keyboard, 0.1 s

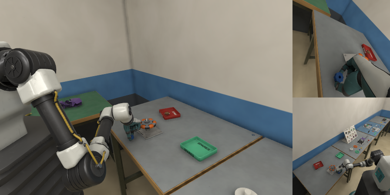R -128 509 819, 0 100 0, 20 0 98, 14, tips 15 26 124, 15 66 125, 7 44 66, -9 40 59, -21 39 53. Base. Camera 526, -3 34 94, 100 9 0

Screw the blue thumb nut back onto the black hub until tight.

> d5 r13 w5 x13
